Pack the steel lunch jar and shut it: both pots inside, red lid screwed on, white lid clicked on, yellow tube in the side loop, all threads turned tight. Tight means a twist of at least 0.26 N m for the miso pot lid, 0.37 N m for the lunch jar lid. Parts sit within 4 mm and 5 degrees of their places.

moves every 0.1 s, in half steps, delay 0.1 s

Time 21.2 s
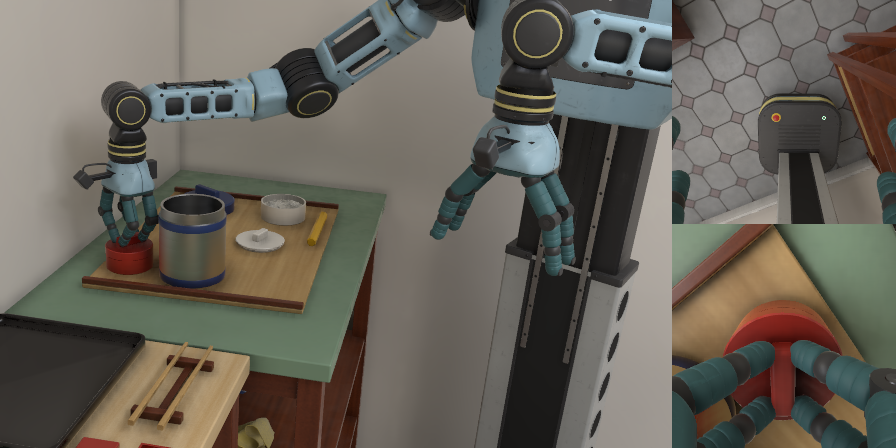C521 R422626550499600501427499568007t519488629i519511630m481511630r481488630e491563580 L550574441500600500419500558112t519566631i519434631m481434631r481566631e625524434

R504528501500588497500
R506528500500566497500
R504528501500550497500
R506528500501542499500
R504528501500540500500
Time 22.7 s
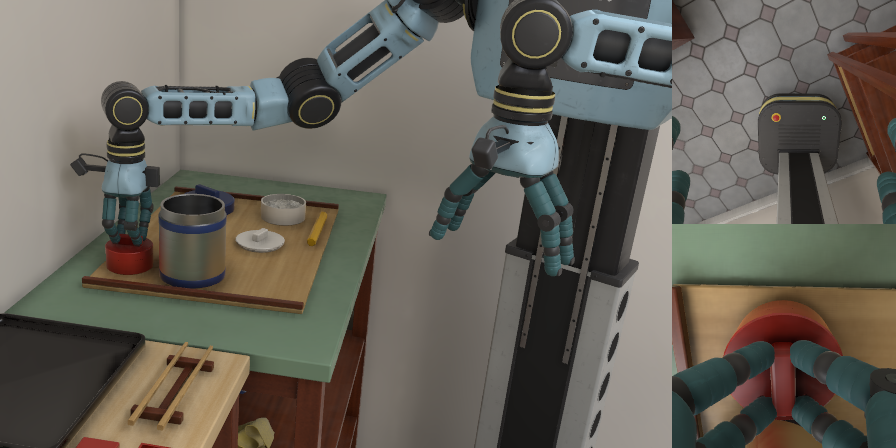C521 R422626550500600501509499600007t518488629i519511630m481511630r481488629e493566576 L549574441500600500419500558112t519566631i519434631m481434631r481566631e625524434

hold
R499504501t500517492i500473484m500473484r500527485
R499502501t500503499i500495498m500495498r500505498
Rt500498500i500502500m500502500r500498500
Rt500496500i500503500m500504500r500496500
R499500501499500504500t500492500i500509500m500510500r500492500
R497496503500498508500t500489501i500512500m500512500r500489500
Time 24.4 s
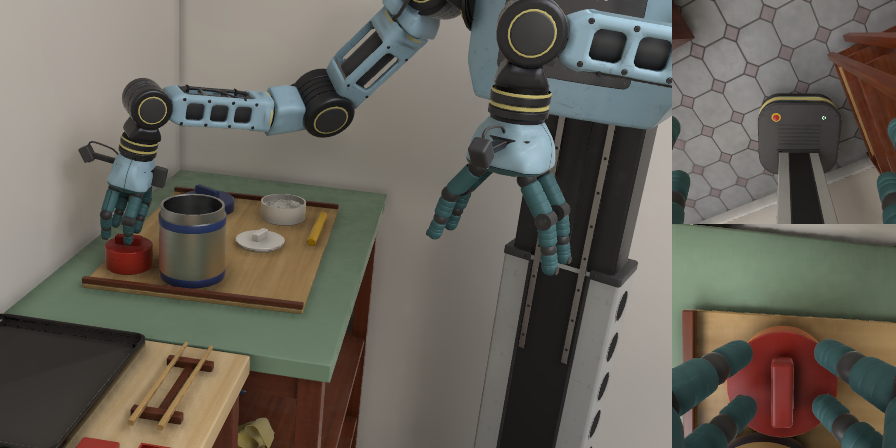C521 R419623550479598501505500600034t518475631i519525631m481525631r481475631e500571583 L549574441500600500419500558112t519566631i519434631m481434631r481566631e625524434

hold
Rt500509502i500497502m500497502r500502503
Rt500528501i500495506m500495506r500506506
Rt500545495i500490507m500490507r500511508
Rt500551484i500486506m500486506r500512506
Rt500537483i500490503m500490503r500510503
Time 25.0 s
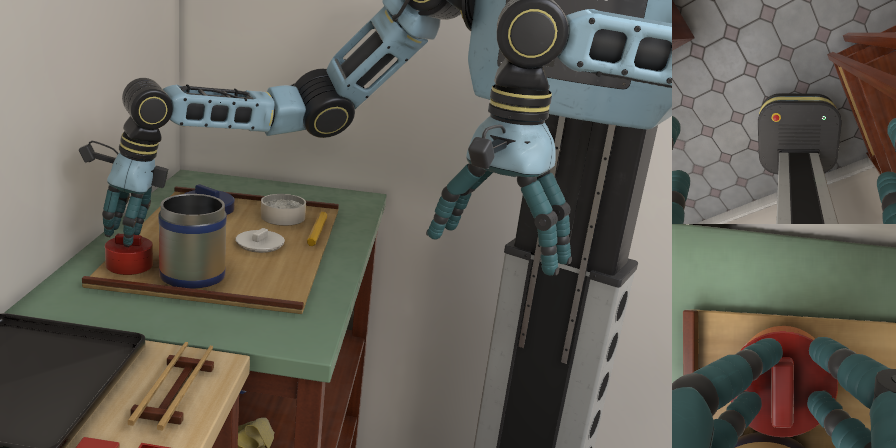C521 R419623550479598501505500600005t518500633i519521636m481521636r481479636e500571583 L549574441500600500419500558112t519566631i519434631m481434631r481566631e625524434

Rt500522487i500490501
Rt500518487i500486500m500496500
Rt500515488i500486500m500495500r500504500
Ri500487500r500505500
Rt500514487i500490500m500497500r500504500
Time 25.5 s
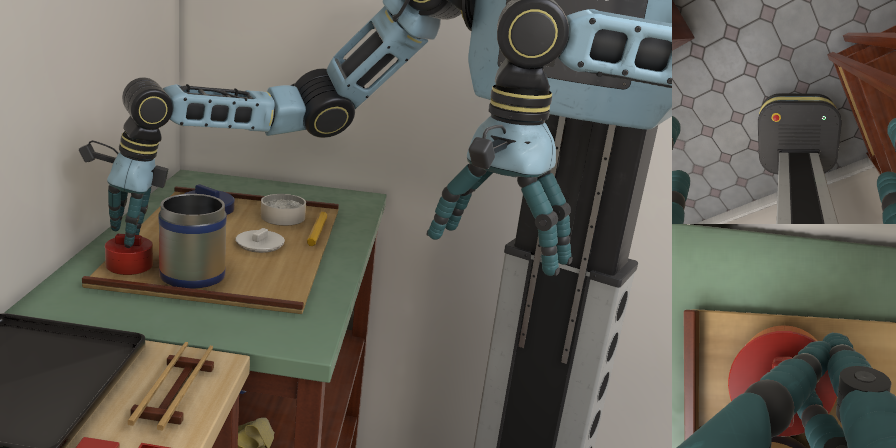C521 R419623550479598501505500600000t518520629i519531641m481513640r481486640e500571583 L549574441500600500419500558112t519566631i519434631m481434631r481566631e625524434

R501500501t500515486m500496499r500505499
Rt500516485i500491500m500495499r500504499
Rt500513487i500490500r500505499
Ri500485499r500507499
R501498501i500492500r500509498
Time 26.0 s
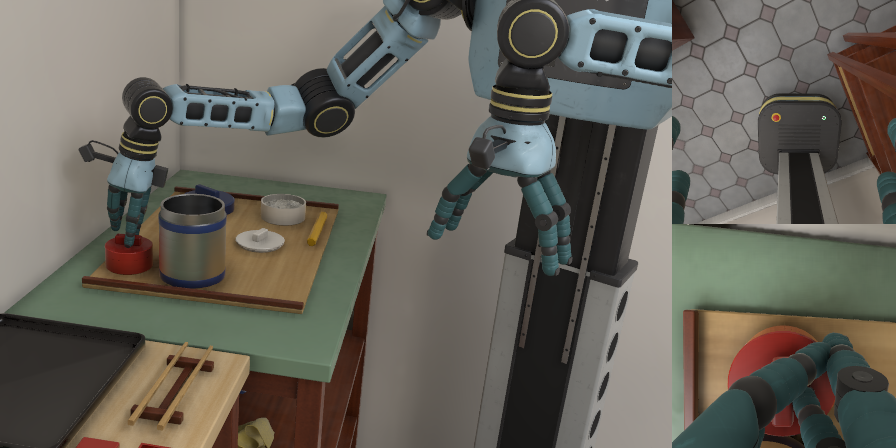C521 R419623550479598501505500600000t518519627i519531641m481512640r481485640e500571583 L549574441500600500419500558112t519566631i519434631m481434631r481566631e625524434

R501496501t500513489
R501494501t500512489i500492500r500507499
R501492501i500492500r500510498
R504488501t500511490m500494498r500511498
R504478501r500508498
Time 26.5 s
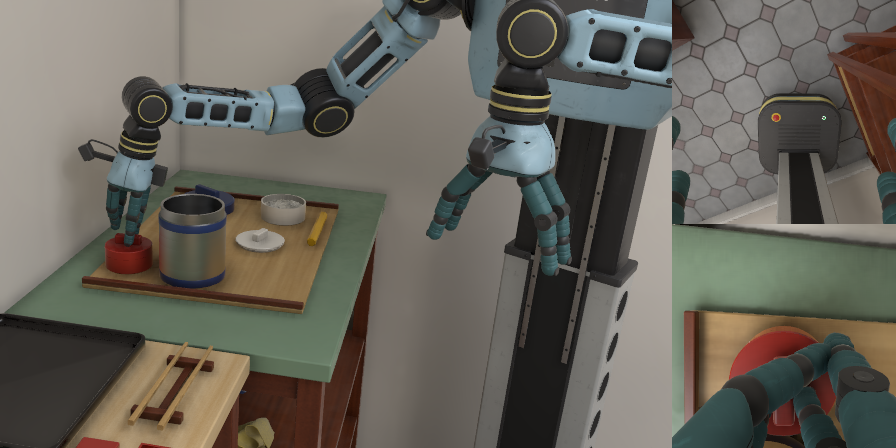C521 R419622550479598501505500600000t518519626i519531641m481513640r481486640e500571583 L549574441500600500419500558112t519566631i519434631m481434631r481566631e625524434

R504464501500498500500i500493500m500492498
R504438498499486501500t500510491m500493498r500509498
R504412498499472501500i500494499m500493499
R507388495497450500500t500510492i500494499
R508374494497434500500t500509492i500494499m500492498
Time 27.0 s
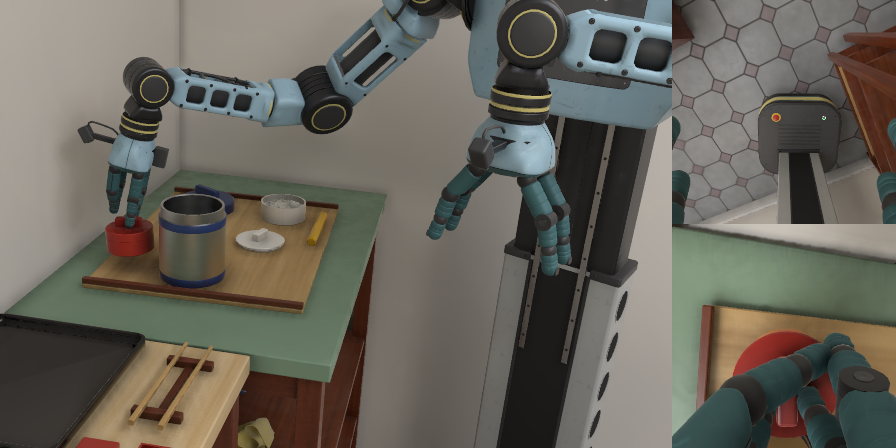C521 R419613550478598499497501600000t518519626i519532641m481515640r481489640e500570585 L549574441500600500419500558112t519566631i519434631m481434631r481566631e625524434

R513372488497422500500m500489498r500508498e468456533
R517378483497416500500i500493498m500488497
R524386479497412500500i500492498m500489498
R531394474497412500500i500489498m500488497r500508497
R544406469497412503500i500490499m500488497e475452534
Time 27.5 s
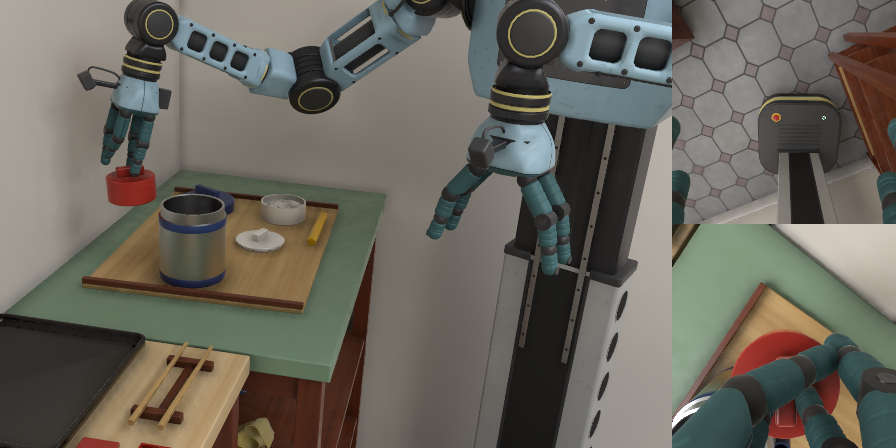C521 R422590547482597487448502585000t518521624i519531640m481514640r481488640e495563591 L549574441500600500419500558112t519566631i519434631m481434631r481566631e625524434

R560422465497412503500t500507495m500486497r500511496e479442551
R583450467497412503500r500511496e494446567
R602482470497412500500t500507494m500486497r500513497e513470560
R611516484497416500500r500513497
R610542496497424500500i500491500m500488497
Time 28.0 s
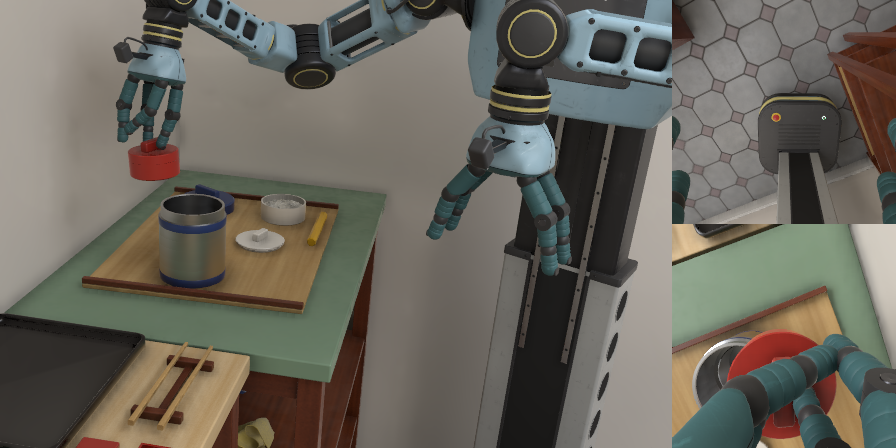C521 R433579541488597478412500548000t518522624i519531639m481512640r481487639e493555600 L549574441500600500419500558112t519566631i519434631m481434631r481566631e625524434

R588552506497444500500r500514496
R560548511499464499500r500515496
R535532509
Ri500490499m500487496r500515496
Rm500486496
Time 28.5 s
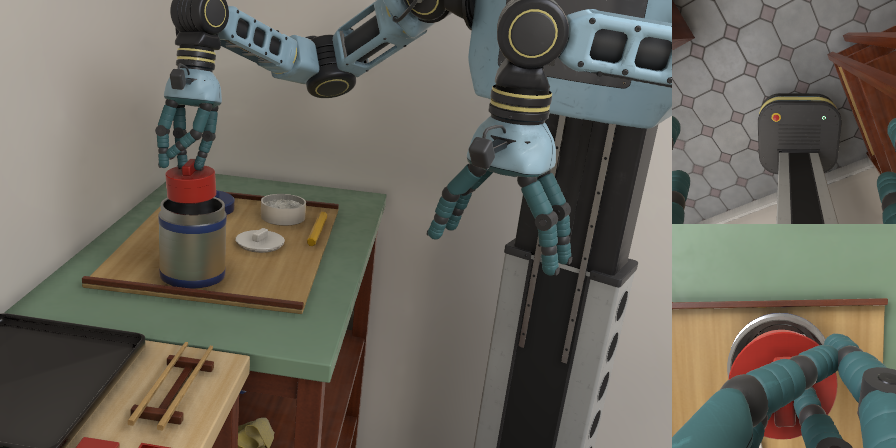C521 R449587541497597474401500513000t518522624i519532640m481513640r481488640e501559606 L549574441500600500419500558112t519566631i519434631m481434631r481566631e625524434

Rm500485496r500513497
Rt500507495m500484495
Rm500483495r500515496
Rr500516496
Rt500498500i500486499
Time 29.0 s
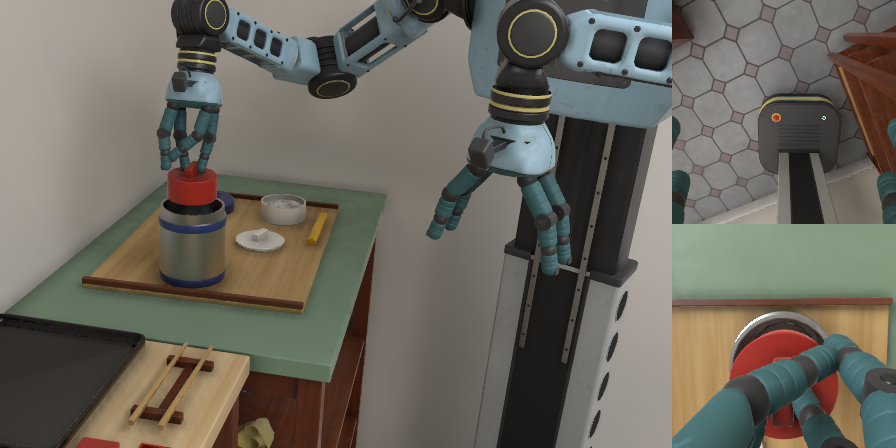C521 R449588541498597474401501512000t518522624i519531639m481512640r481486640e502560607 L549574441500600500419500558112t519566631i519434631m481434631r481566631e625524434

Rt500484503i500485499
Ri500484500
Rt500486501
Rt500493498i500492500
Rt500497497
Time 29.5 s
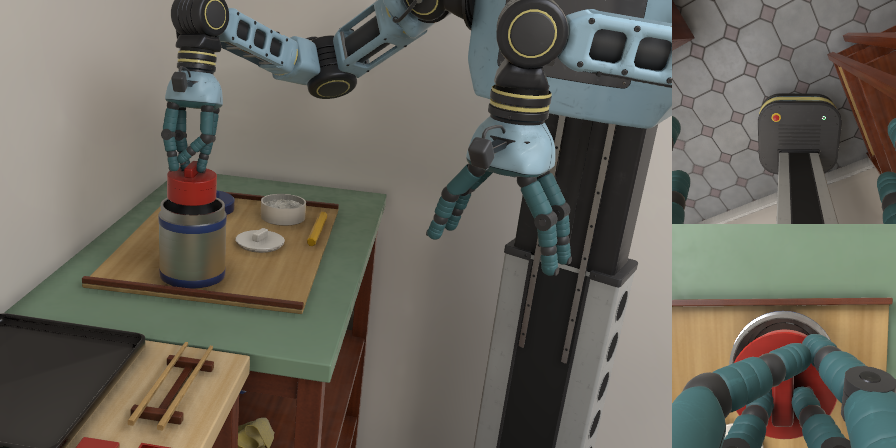C521 R449588542498597474401501512000t518507626i519519639m481512640r481486640e502560607 L549574441500600500419500558112t519566631i519434631m481434631r481566631e625524434

Rt500500498i500496500
Rt500499500i500499500
Rt500498501i500501500
Rt500497501i500502500
Rt500497501i500502500
Ri500502500
hold
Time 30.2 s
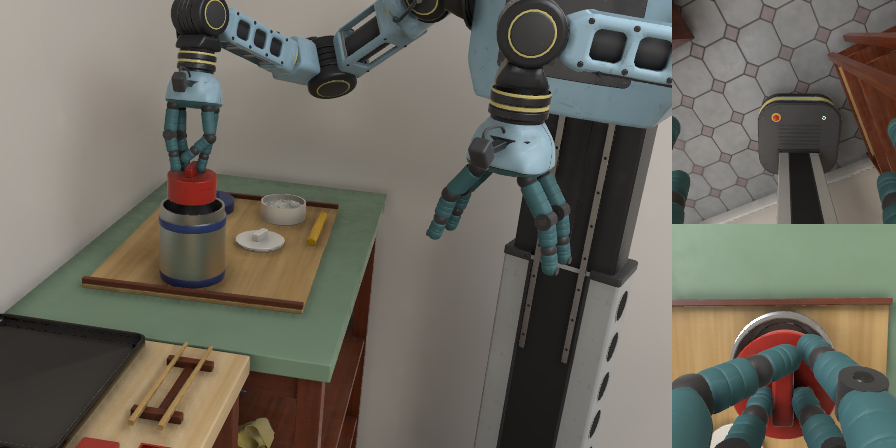C521 R449588542498597474401501512000t518501625i519516640m481512640r481486640e502560607 L549574441500600500419500558112t519566631i519434631m481434631r481566631e625524434

hold
R504502501497500500500t500505498m500490497r500511497
R506508500494500500500r500510498
R506522500t500505498
R506534500
R504546501
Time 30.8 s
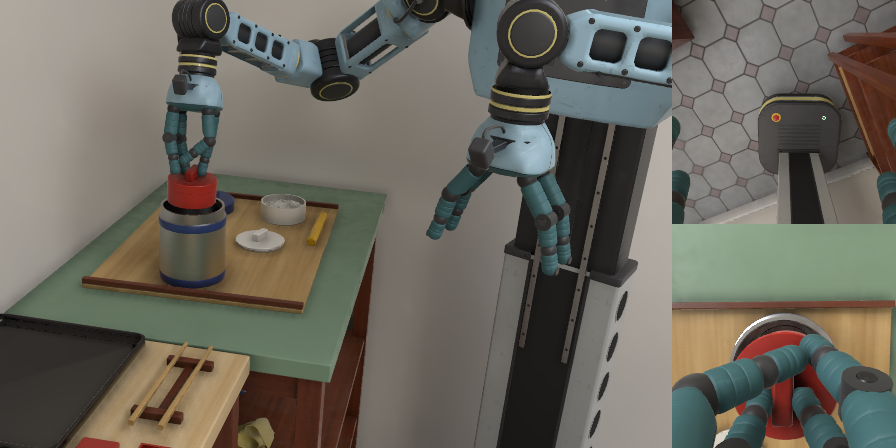C521 R449590541498596472401501512000t518505624i519517639m481512639r481486640e503561607 L549574441500600500419500558112t519566631i519434631m481434631r481566631e625524434

R504554501m500491498
R504558501
R504556501
R503550503
R504542501
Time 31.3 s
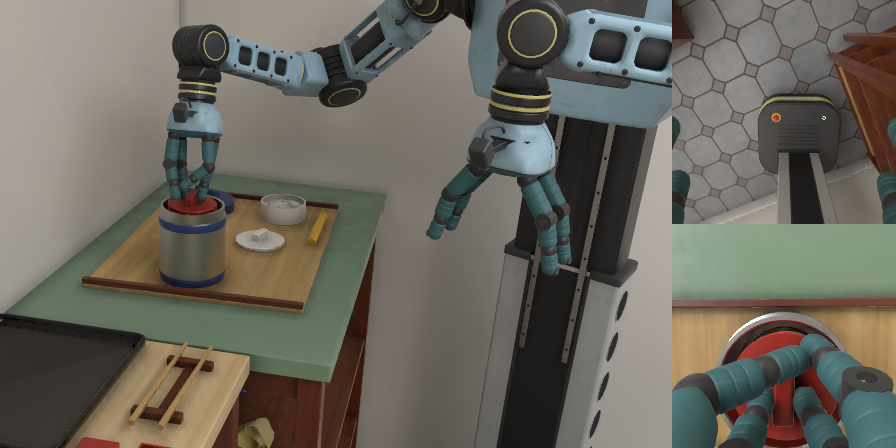C521 R449601541498596472401501512000t518506623i519517639m481513640r481487640e506563607 L549574441500600500419500558112t519566631i519434631m481434631r481566631e625524434

R503538503
R504534501
R503536500
R503538500
R501542501
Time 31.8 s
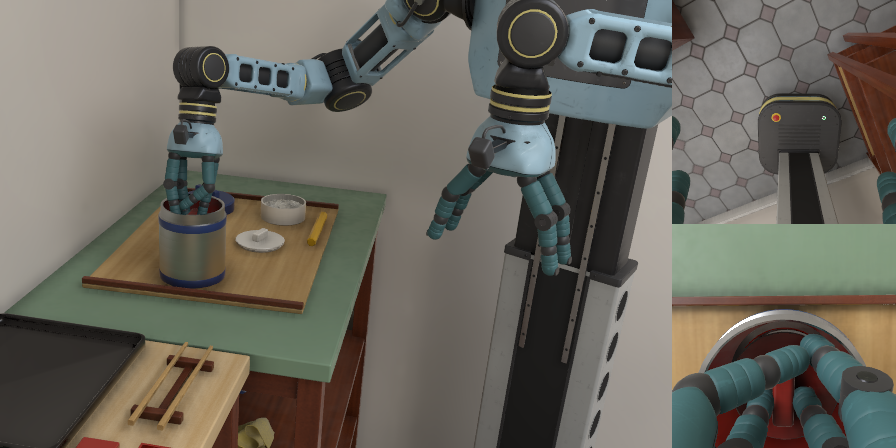C521 R449609541498596472401501512000t518506623i519517639m481513640r481487640e508565607 L549574441500600500419500558112t519566631i519434631m481434631r481566631e625524434

R504542501
R503542503
R506538502
R506530502
R506520502
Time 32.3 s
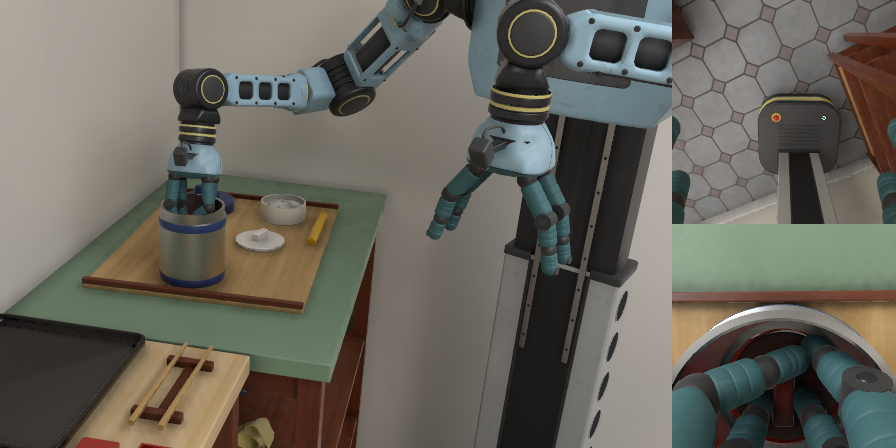C521 R449617542498596472401501512000t518506623i519517639m481513640r481487640e510567606 L549574441500600500419500558112t519566631i519434631m481434631r481566631e625524434

R504512501
R501506501
R501504501
hold
Ri500501500
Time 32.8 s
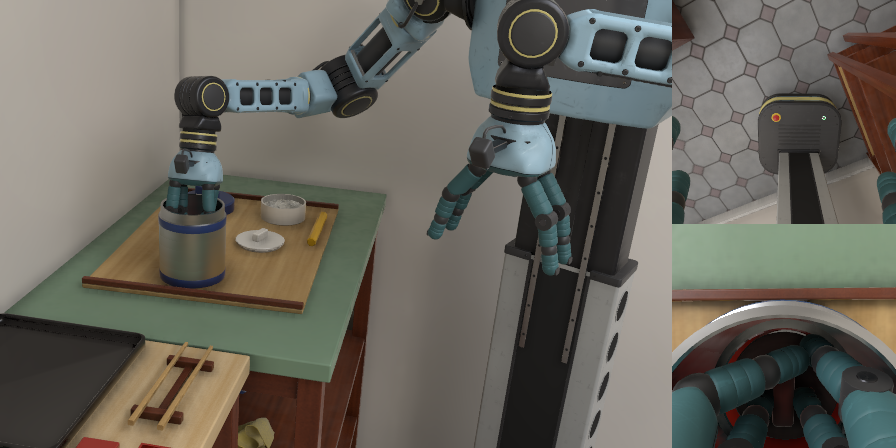C521 R450620542498596472401501512000t518506623i519517639m481513640r481487640e511568605 L549574441500600500419500558112t519566631i519434631m481434631r481566631e625524434

hold
Rm500493498r500507499
hold
Ri500501500m500503500r500497500
Ri500501500m500506501r500496500
Ri500500501m500506501
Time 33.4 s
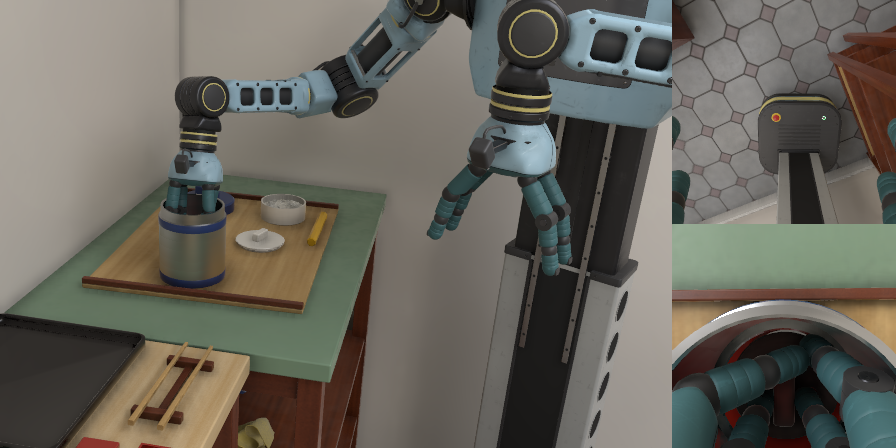C521 R449620542497596471401501512000t518506623i519517639m481514640r481486640e511568605 L549574441500600500419500558112t519566631i519434631m481434631r481566631e625524434

Ri500500501m500506501r500496500
Ri500500499m500506501r500496500
Ri500500499m500506500r500498500
Rm500506500r500497500
Rm500504500r500494500
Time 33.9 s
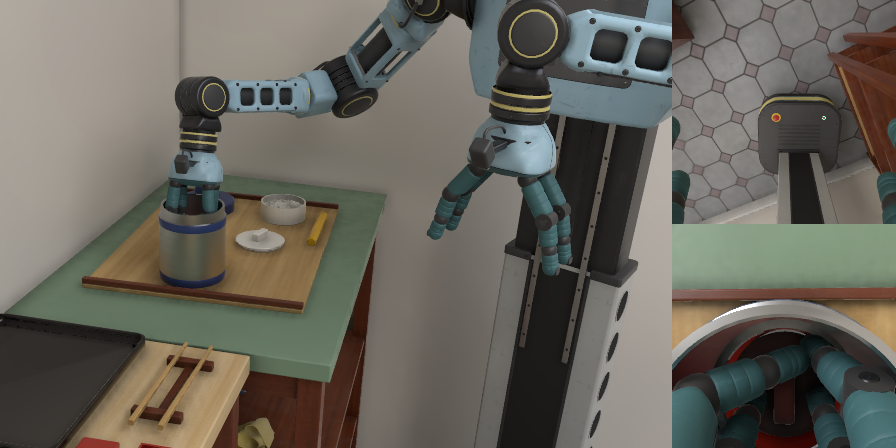C521 R449620542497596472401501512000t518506623i519517639m481523641r481481641e511568605 L549574441500600500419500558112t519566631i519434631m481434631r481566631e625524434

Rm500506500
Rm500506500r500494500
Rm500506500r500494500
Rm500506500r500494500
Rr500494500
Rm500506500r500494500
hold
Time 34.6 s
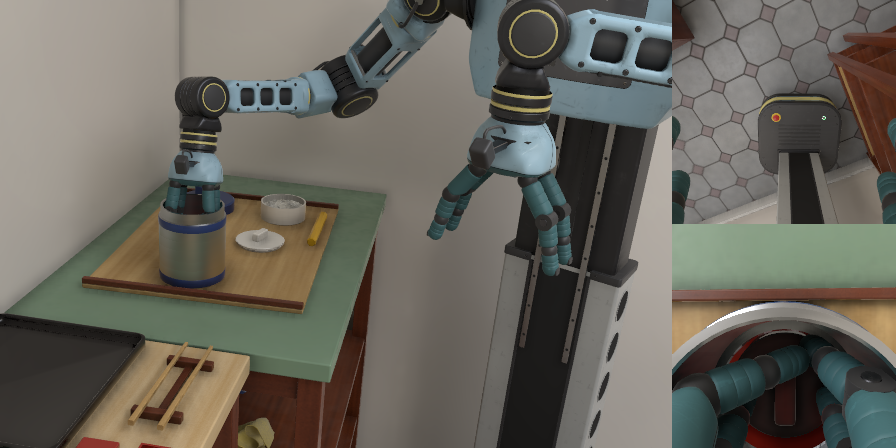C521 R450620542497596472401501512000t518506623i519516639m481529641r481474641e511568605 L549574441500600500419500558112t519566631i519434631m481434631r481566631e625524434

R504496501
R504482501
R504460501r500494500
R503420503
R504382501r500494500
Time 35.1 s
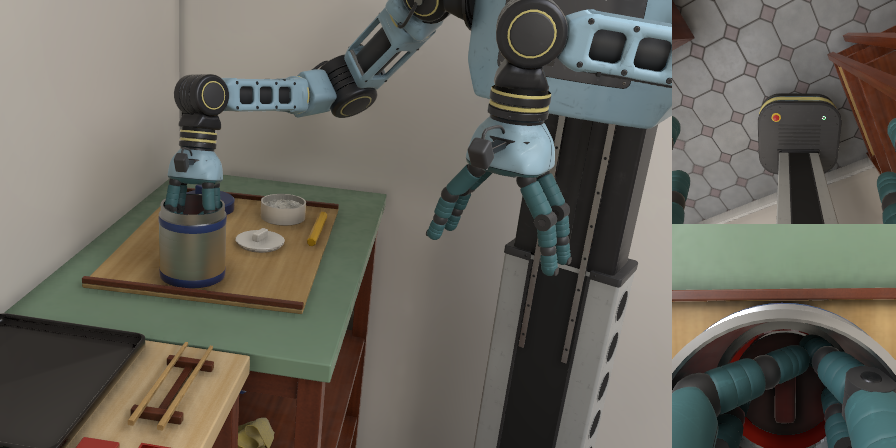C521 R450618542498596472401501512000t518506623i519517639m481532641r481469641e511567606 L549574441500600500419500558112t519566631i519434631m481434631r481566631e625524434

R503362500m500502500r500498500
R503364500m500502500r500498500e461468505
R503404500m500502500r500498500
R503446500m500502500
Rm500502500r500498500
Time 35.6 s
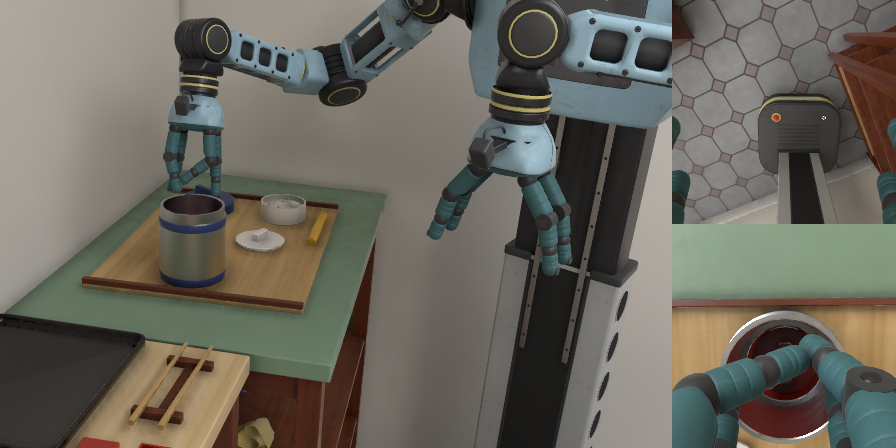C521 R450595542497596472401501512000t518506623i519517639m481535641r481464641e506563607 L549574441500600500419500558112t519566631i519434631m481434631r481566631e625524434

Rm500502500r500498500
Rm500502500r500498500
Rm500502500r500498500
Rt500495503i500504500m500504499r500496499
Rt500476511i500518501m500512498r500489498
Rt500453512i500535497m500521494r500480494
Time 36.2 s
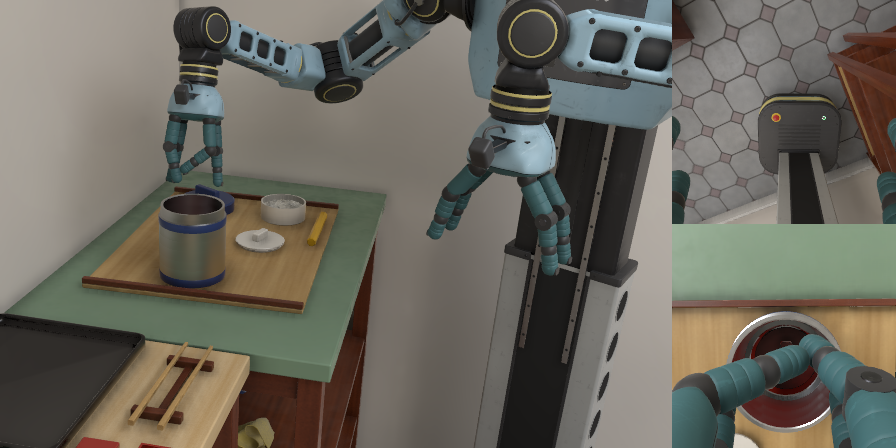C521 R450593542498596472401501512000t518505624i519517639m481538641r481460640e505562607 L549574441500600500419500558112t519566631i519434631m481434631r481566631e625524434

Rt500442506i500543493m500524492r500477492
Rt500453498i500535492m500519492r500482492
Rt500471494
hold
hold
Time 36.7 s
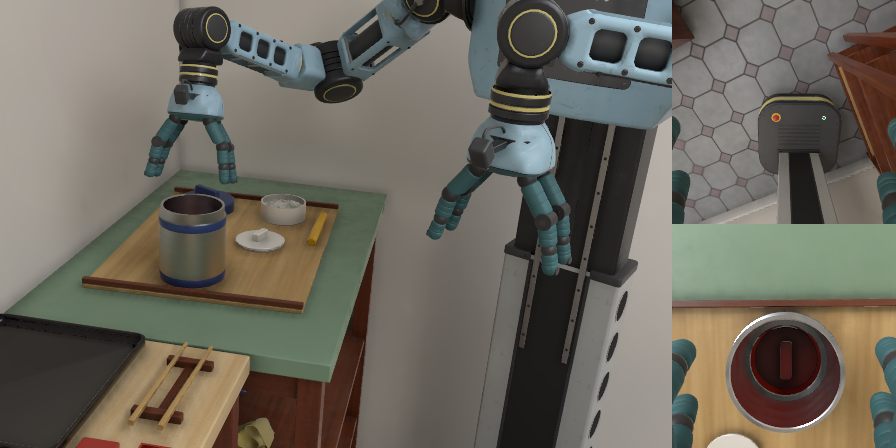C521 R450593542498596472401501512108t518439633i519563633m481564633r481436632e505562607 L549574441500600500419500558112t519566631i519434631m481434631r481566631e625524434

R514498518501502501500t500501500i500499499m500499499r500501500
R528502541504504498500t500513500i500488499m500489499r500512499
R550514576512508495500m500489500r500512500
R566528604524514492500t500511500i500490500m500489500r500511500e564494554
R579548621535522488500t500511500i500489500m500489500r500511500e569480564
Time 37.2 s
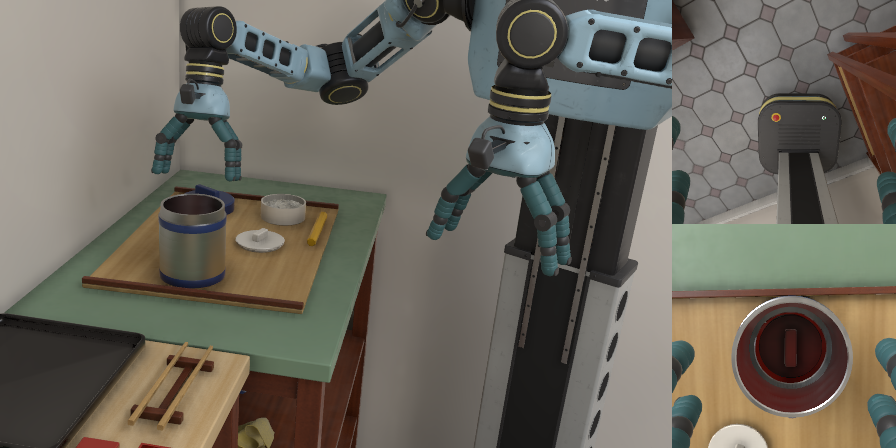C521 R452593546498596474401501514096t518445631i519557632m481558631r481443631e509563610 L549574441500600500419500558112t519566631i519434631m481434631r481566631e625524434

R582564627543528485500t500512500i500489500m500489500r500511500e567474563
R581582623547530486500t500511500i500489500m500489500r500511500e562476550
R575594617550530486500t500511500i500490500m500489500r500511500
R570606608548528489500t500512500i500489500m500489500r500511500
R562610596542524492500t500512500i500489500m500489500r500511500
